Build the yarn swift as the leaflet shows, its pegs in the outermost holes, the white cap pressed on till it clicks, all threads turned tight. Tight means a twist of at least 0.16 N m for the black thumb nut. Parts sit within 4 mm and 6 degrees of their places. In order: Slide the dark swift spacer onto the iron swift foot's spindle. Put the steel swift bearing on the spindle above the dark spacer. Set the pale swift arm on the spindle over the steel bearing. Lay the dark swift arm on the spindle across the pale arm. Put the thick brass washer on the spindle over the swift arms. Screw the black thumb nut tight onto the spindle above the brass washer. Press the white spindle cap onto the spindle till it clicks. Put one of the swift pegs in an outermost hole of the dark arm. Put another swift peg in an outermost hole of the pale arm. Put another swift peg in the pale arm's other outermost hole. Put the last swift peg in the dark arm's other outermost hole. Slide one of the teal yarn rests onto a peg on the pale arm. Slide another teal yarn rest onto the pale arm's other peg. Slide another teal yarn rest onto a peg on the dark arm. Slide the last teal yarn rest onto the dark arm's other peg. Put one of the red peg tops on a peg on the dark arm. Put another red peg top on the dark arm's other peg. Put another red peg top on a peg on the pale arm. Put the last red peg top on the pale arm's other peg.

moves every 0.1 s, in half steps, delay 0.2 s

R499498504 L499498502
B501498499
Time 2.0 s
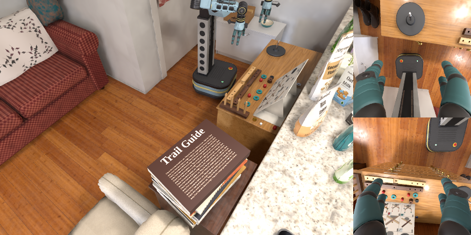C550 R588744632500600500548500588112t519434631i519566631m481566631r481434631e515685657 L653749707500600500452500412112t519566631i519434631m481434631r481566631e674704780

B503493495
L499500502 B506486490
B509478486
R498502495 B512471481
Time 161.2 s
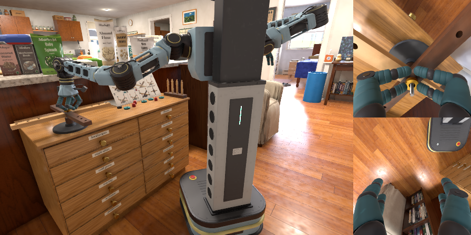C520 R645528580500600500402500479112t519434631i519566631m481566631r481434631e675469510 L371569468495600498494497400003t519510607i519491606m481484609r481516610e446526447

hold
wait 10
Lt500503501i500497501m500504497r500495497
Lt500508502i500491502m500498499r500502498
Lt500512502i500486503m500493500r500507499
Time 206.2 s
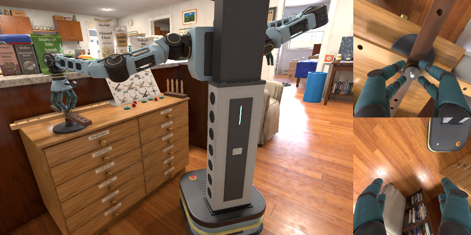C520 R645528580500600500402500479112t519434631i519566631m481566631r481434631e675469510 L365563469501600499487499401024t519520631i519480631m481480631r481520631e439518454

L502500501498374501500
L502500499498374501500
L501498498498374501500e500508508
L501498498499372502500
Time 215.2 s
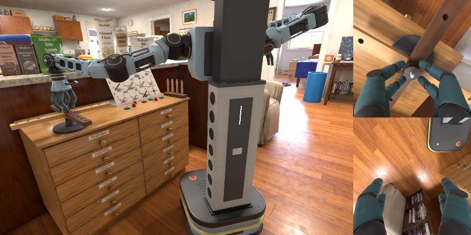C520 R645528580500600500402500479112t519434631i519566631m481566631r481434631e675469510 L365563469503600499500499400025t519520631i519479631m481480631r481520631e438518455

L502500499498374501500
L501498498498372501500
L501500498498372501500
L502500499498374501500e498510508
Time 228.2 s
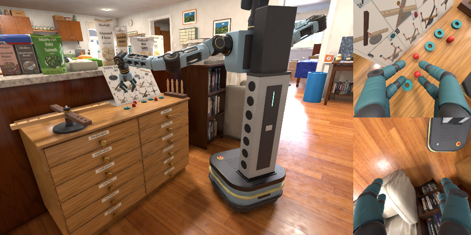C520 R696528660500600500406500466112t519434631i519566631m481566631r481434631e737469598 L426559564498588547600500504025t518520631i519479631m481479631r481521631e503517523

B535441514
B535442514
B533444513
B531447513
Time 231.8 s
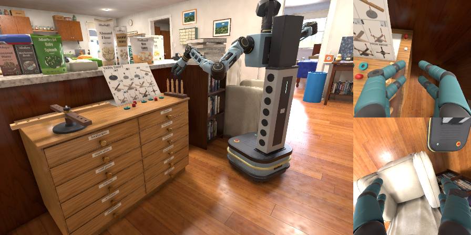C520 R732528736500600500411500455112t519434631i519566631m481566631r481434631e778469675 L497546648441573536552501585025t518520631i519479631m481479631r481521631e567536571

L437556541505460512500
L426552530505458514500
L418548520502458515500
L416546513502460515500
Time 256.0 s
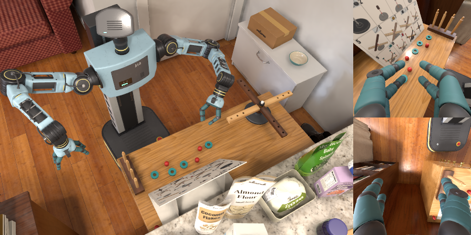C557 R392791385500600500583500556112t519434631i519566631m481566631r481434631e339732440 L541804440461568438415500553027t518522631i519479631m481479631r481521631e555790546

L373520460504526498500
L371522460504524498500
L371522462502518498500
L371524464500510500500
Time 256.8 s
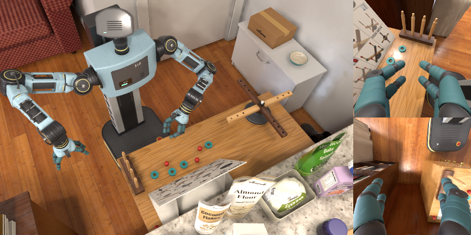C557 R392791385500600500583500556112t519434631i519566631m481566631r481434631e339732440 L495813427451571450429499570027t518522631i519479631m481479631r481521631e547804518

L374534468
L375538465
L383540464
L398540465
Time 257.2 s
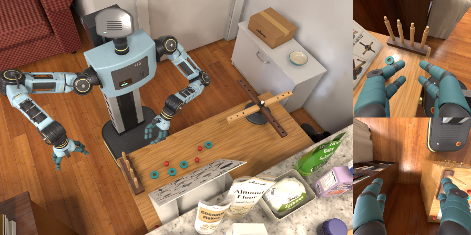C557 R392791385500600500583500556112t519434631i519566631m481566631r481434631e339732440 L472819421451571450429499570027t518522631i519479631m481479631r481521631e536810506

L420538467
L442536470
L466526480
hold
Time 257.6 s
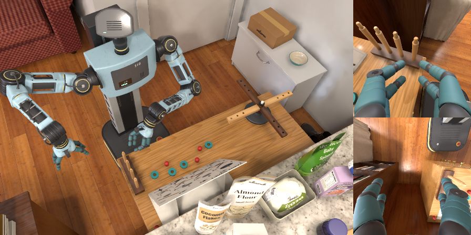C557 R392791385500600500583500556112t519434631i519566631m481566631r481434631e339732440 L455826415450571450429499570027t518522631i519479631m481479631r481521631e525813498

L496504498
hold
hold
hold
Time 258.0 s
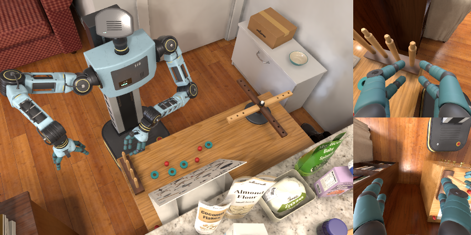C557 R392791385500600500583500556112t519434631i519566631m481566631r481434631e339732440 L452829413450571450429500570027t518522631i519479631m481479631r481521631e523814497

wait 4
L502500502
hold
hold
L500500502
L494510499
L489520493
L485524488
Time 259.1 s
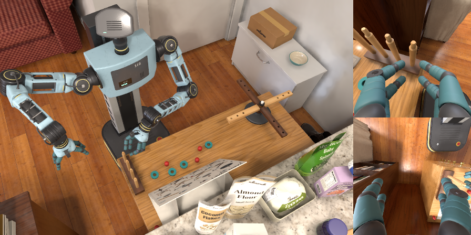C557 R392791385500600500583500556112t519434631i519566631m481566631r481434631e339732440 L452829412451571450429500570027t518522631i519479631m481479631r481521631e523814497

L482520486498502500500
L482512486
L487508487
L491502493
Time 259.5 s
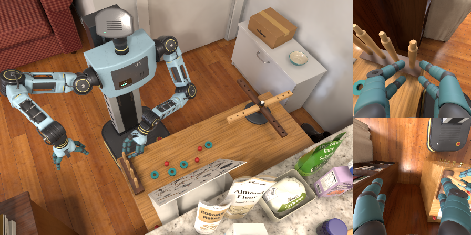C557 R392791385500600500583500556112t519434631i519566631m481566631r481434631e339732440 L449834410450571450429500570027t518522631i519479631m481479631r481521631e520815496

hold
hold
L500498502
hold
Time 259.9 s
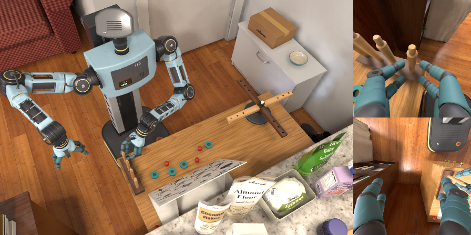C557 R392791385500600500583500556112t519434631i519566631m481566631r481434631e339732440 L447834408450571450429500571027t518522631i519479631m481479631r481521631e519815495

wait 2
Lt500494500i500505500m500505500r500494500
hold
Lt500494500i500505500m500505500r500494500
Lt500496500i500505500m500505500r500495500
Lt500496498i500505498m500505498r500495498
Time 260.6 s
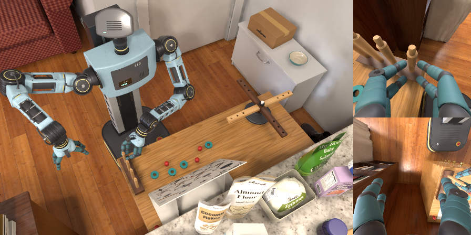C557 R392791385500600500583500556112t519434631i519566631m481566631r481434631e339732440 L447834408450571450429500571017t518516631i519483631m481483631r481516631e519815495

Lt500498500i500503500m500503500r500498500
L500492502t500497499i500505498m500504498r500495498
L500478502t500494498i500509497m500508497r500491497
L502466504t500492497i500511496m500509496r500490496
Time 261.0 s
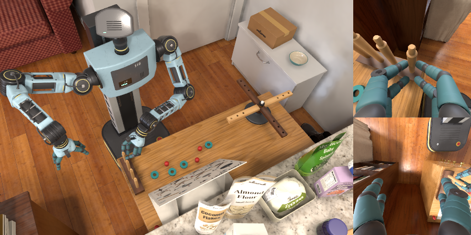C557 R392791385500600500583500556112t519434631i519566631m481566631r481434631e339732440 L447834408450571450429500571012t518514631i519485631m481488630r481512631e519815495

L507462505
L519468512t500494498i500509497m500503499r500497499
L538474520t500495498m500502500r500498499e532490513
L563478527i500508497m500501500r500499499
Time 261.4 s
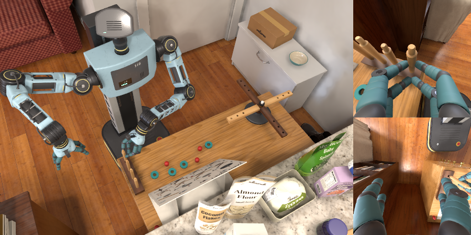C557 R392791385500600500583500556112t519434631i519566631m481566631r481434631e339732440 L448828409450571450429500571010t518512631i519486631m481493628r481506628e520813494

L586476531t500496499i500507498m500501500r500499500
L604476531i500506498m500500501r500500501
L616474528t500497499
L623476525i500505498m500499500r500501500
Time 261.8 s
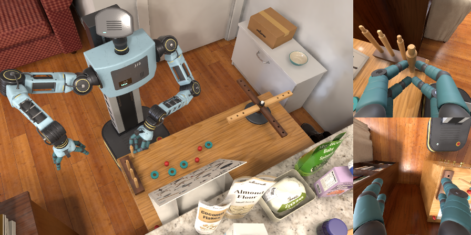C557 R392791385500600500583500556112t519434631i519566631m481566631r481434631e339732440 L463824413450570450429500570011t518513631i519486631m481492629r481507629e530812501

L627476518t500498499i500504498m500498500r500502500
L628476514i500503499m500497501
L628476510t500499500m500497501r500503501
L628476508500492500500t500497500i500505499m500501500r500499500
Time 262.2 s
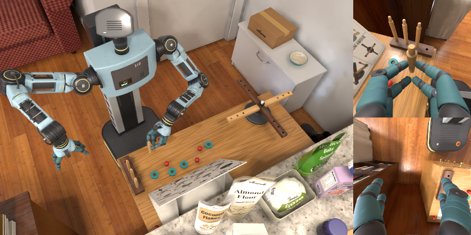C557 R392791385500600500583500556112t519434631i519566631m481566631r481434631e339732440 L485819417450571450429500571011t518513631i519486631m481490630r481508630e541807510

L627478506500478500500t500496499i500507498m500503499r500497499
L627478506500466498500
L627478504500458498500i500505499m500501500r500499500
L627478502500456500500t500497499i500504499m500499500r500502501
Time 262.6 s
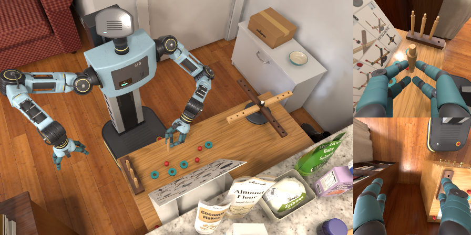C557 R392791385500600500583500556112t519434631i519566631m481566631r481434631e339732440 L508815417456571445422500562011t518513631i519486631m481491630r481507629e548803518

L627480500500456500500t500498500i500503499m500498501
L625482500500456500500m500497501r500502501e521476526
L625482500500456498500i500503499r500502501
L625484500500456498500t500498499
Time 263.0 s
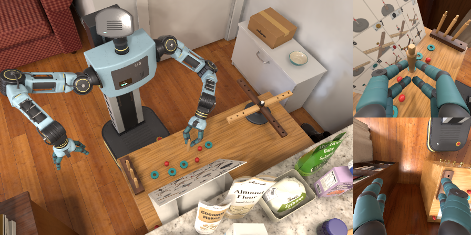C557 R392791385500600500583500556112t519434631i519566631m481566631r481434631e339732440 L531812416472571435408499539012t518513632i519485631m481490630r481508630e551799524

L627484500500456498500i500502499r500502500
L625486500500456500500t500499499m500499500
L627484502500456500500
L625486504500456498500
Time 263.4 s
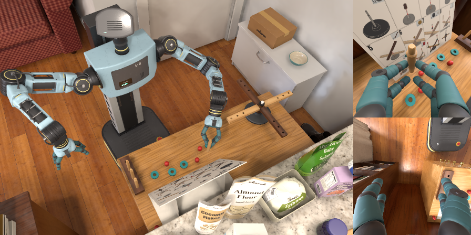C557 R392791385500600500583500556112t519434631i519566631m481566631r481434631e339732440 L555809415491571430401500513012t518513631i519485631m481488631r481510630e554795526

L626488508500456498500
L626490510500456498500t500498500i500504499m500501500r500499500
L624490513500456498500t500497499i500505498m500502499r500498499
L624492515500456498500
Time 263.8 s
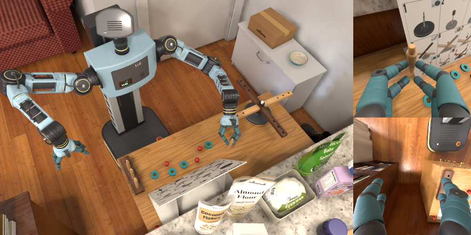C557 R392791385500600500583500556112t519434631i519566631m481566631r481434631e339732440 L578807416509571430401499486012t518513631i519485631m481488631r481511630e555793524

L623494521500454498500i500504499m500501500r500499500
L623496525500454498500t500498499i500503499m500499500
L622496531500456498500e508478477
L619500537500456498500r500501500e508476477
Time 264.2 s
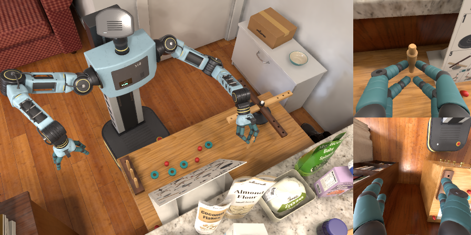C557 R392791385500600500583500556112t519434631i519566631m481566631r481434631e339732440 L602806418528571435408499460011t518513631i519485631m481489630r481509630e556790520

L617502543500456498500e506476479
L614504552500456498500i500505499m500501500r500499500
L609508558502456498500t500496499i500506498m500503499r500497499
L599510562502458498500i500507498m500504499
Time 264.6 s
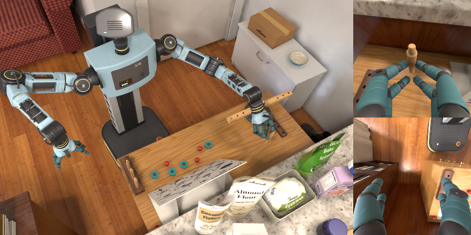C557 R392791385500600500583500556112t519434631i519566631m481566631r481434631e339732440 L624806425544571445422499437011t518513631i519485631m481489630r481510630e557786517

L585510561502462498500i500506498m500502499
L569510557500468498500t500497499i500505498r500501500
L551510545500478498500i500504499m500498501
L534508531t500498499i500503499r500502501
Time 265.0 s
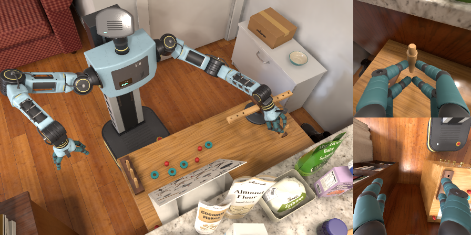C557 R392791385500600500583500556112t519434631i519566631m481566631r481434631e339732440 L641808436556571457439499421011t518513631i519486631m481491629r481507629e558783514

L516504516m500497501r500502501
Lt500499500i500503499
Li500502499
hold
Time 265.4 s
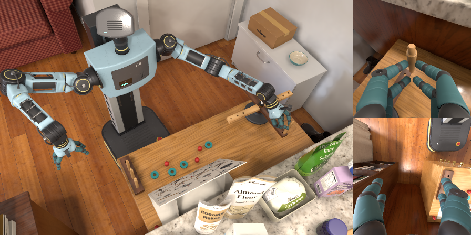C557 R392791385500600500583500556112t519434631i519566631m481566631r481434631e339732440 L646809440558571460443500418012t518513631i519485631m481489630r481509630e558782513

Lr500501500
hold
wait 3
Lm500499501
hold
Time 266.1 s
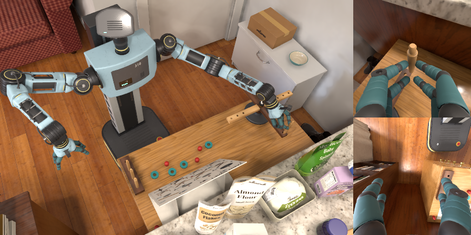C557 R392791385500600500583500556112t519434631i519566631m481566631r481434631e339732440 L646809440558571460443500418012t518513632i519485631m481487631r481510630e558782513

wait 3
L498498500
hold
hold
L498498502
hold
hold
L502508518498500498500
L507518531496500498500
L510520535494500499500
L507520527494500499500
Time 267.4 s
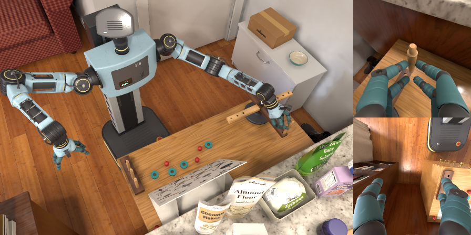C557 R392791385500600500583500556112t519434631i519566631m481566631r481434631e339732440 L646810441558570460443500418012t518513632i519485631m481487631r481510630e558783516

L504516518
L501514508
L498512504
L498514502
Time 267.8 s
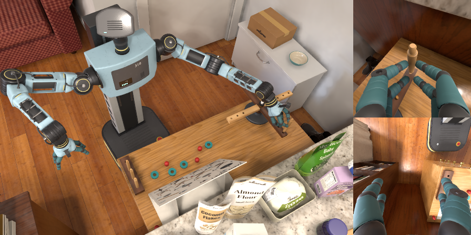C557 R392791385500600500583500556112t519434631i519566631m481566631r481434631e339732440 L648814445559569457443498418012t518513632i519485631m481487631r481510630e558785519

L498514502
L498514502
L498512500
L498512500
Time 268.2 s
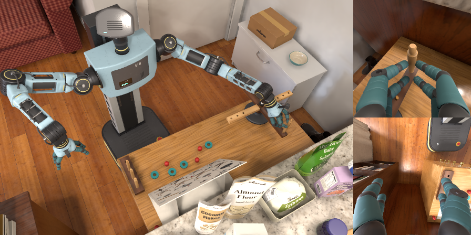C557 R392791385500600500583500556112t519434631i519566631m481566631r481434631e339732440 L648816446559569457443498418012t518513632i519485631m481487631r481510630e558786519

hold
hold
hold
Li500501500
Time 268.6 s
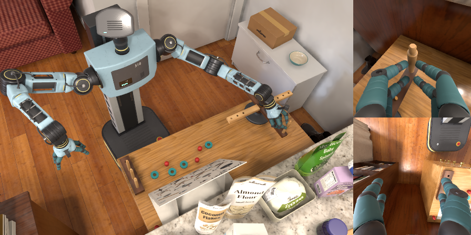C557 R392791385500600500583500556112t519434631i519566631m481566631r481434631e339732440 L647818445559569457443498418012t518513632i519485631m481487631r481510630e557787519

Lt500499500
Lt500501500i500499500m500499500r500501500
Lt500504500i500497500m500496500r500504500
Lt500506500i500495500m500494500r500506500
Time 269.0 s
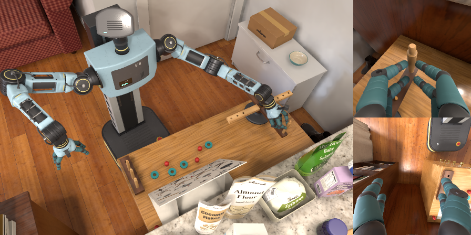C557 R392791385500600500583500556112t519434631i519566631m481566631r481434631e339732440 L647818446559569457443498418013t518514632i519485631m481487631r481511630e557787519

Lt500509500i500492500m500490500r500511501
Li500494500
Lm500495500
Lr500504500
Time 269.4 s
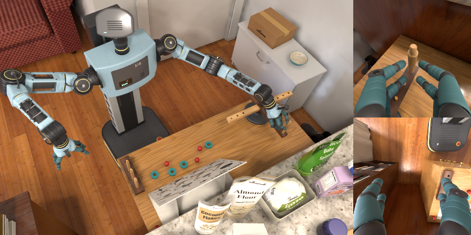C557 R392791385500600500583500556112t519434631i519566631m481566631r481434631e339732440 L647818446559569457443498418028t518522632i519478631m481478631r481520631e557787519

Lr500502500
hold
hold
L481494514t500498500i500502500m500502500r500498500
L463488526e502510558
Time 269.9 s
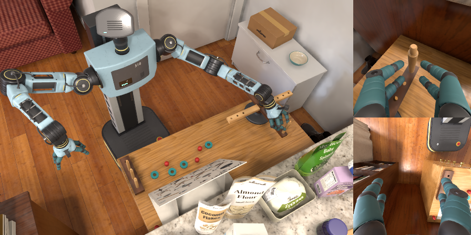C557 R392791385500600500583500556112t519434631i519566631m481566631r481434631e339732440 L647818446559569457443498418031t518524632i519476631m481477631r481523631e557787519

L452486525r500499500
L451486515
L443488496
L430488482
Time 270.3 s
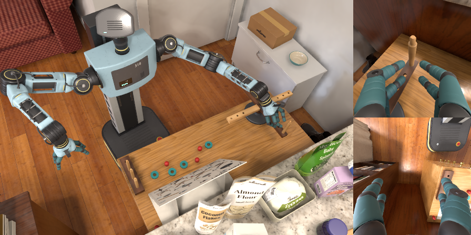C557 R392791385500600500583500556112t519434631i519566631m481566631r481434631e339732440 L641816449559568458443498418027t518522632i519478631m481478631r481522631e557789529

L410486468
L391486464
L379486461e493512511
L373488460500504502500e493512507
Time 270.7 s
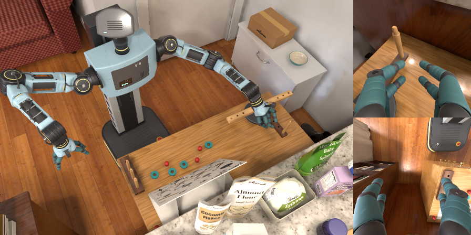C557 R392791385500600500583500556112t519434631i519566631m481566631r481434631e339732440 L626814445559568458443498418027t518522632i519478631m481478631r481522631e556791534

L371492462500514502500e495510509
L371494464500526502500e493510513
L370496468500532502500e494508515
L368498470500534502500e493508511
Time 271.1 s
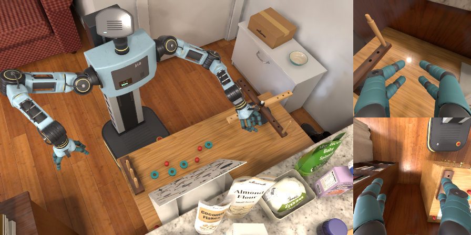C557 R392791385500600500583500556112t519434631i519566631m481566631r481434631e339732440 L602812438556568454438498422027t518522632i519478631m481478631r481522631e555793536

L368500470500534500500e495510507
L368502472500536500500
L368502472502536502500
L368504474502536502500
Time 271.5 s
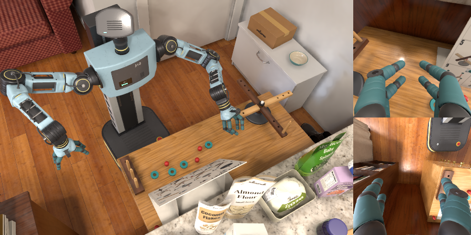C557 R392791385500600500583500556112t519434631i519566631m481566631r481434631e339732440 L579812432546568443423499436027t518522632i519478631m481478631r481522631e554795538

L369506476500536502500
L369506478500536500500e488520481
L367508478500536500500e487520473
L367510476500534500500e486522465
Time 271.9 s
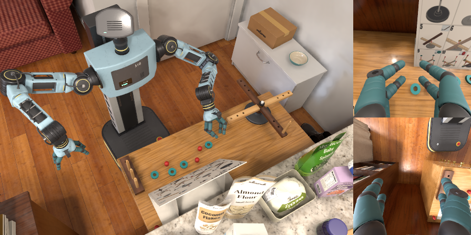C557 R392791385500600500583500556112t519434631i519566631m481566631r481434631e339732440 L555813428533569435411499455027t518522632i519478631m481478631r481522631e552798535

L367512476500534502500
L369512476500536502500
L369512478502536502500
L371514478502536500500
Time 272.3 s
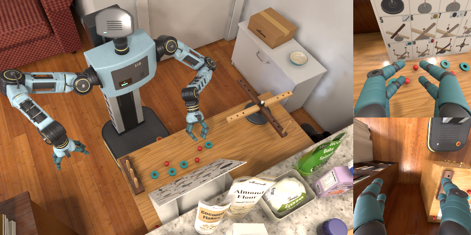C557 R392791385500600500583500556112t519434631i519566631m481566631r481434631e339732440 L530815424518569430403499474027t518522632i519478631m481478631r481522631e549803529

L371516476500534500500e470526447
L371518476500534500500e468522445
L372518474500534502500e465520441
L372518474500536502500
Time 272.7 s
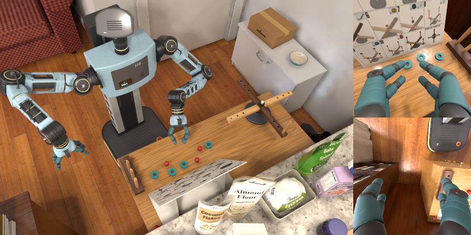C557 R392791385500600500583500556112t519434631i519566631m481566631r481434631e339732440 L506818420504570428400500495027t518522632i519478631m481478631r481522631e543808519

L372520472500536502500
L374522470500534500500
L375524465500534500500e453510435
L379524463500534500500e453504435
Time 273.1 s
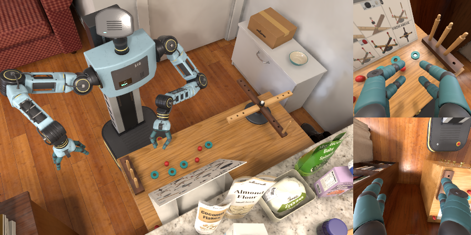C557 R392791385500600500583500556112t519434631i519566631m481566631r481434631e339732440 L483822414488570430401500517027t518522632i519478631m481478631r481522631e534812508

L389524462500532500500e453498439
L404522464500528502500
L424520470500520502500
L447516476500514502500
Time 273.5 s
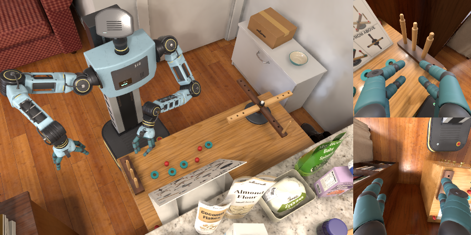C557 R392791385500600500583500556112t519434631i519566631m481566631r481434631e339732440 L461827408475571434407501536027t518522632i519478631m481478631r481522631e525812497

L470512485
hold
hold
hold
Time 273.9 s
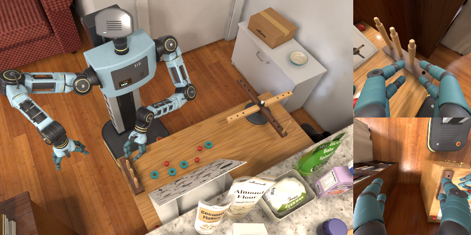C557 R392791385500600500583500556112t519434631i519566631m481566631r481434631e339732440 L454829404471571436409500541027t518522632i519478631m481478631r481522631e521812493

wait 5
L502498502
hold
hold
hold
L497510494
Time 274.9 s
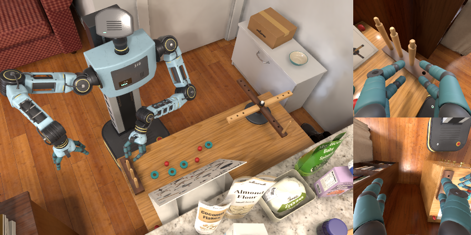C557 R392791385500600500583500556112t519434631i519566631m481566631r481434631e339732440 L454829404471571436409500541027t518522632i519478631m481478631r481522631e521812493

L494520485
L490524479
L489518477
L490512479
L492508483
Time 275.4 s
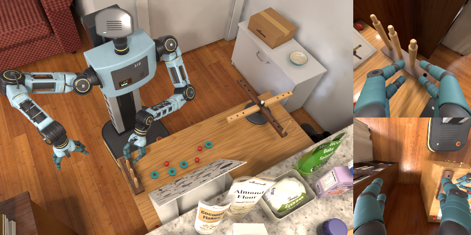C557 R392791385500600500583500556112t519434631i519566631m481566631r481434631e339732440 L453833401471571436409500541027t518522632i519478631m481478631r481522631e518812491

L495504490
L498500496
hold
hold
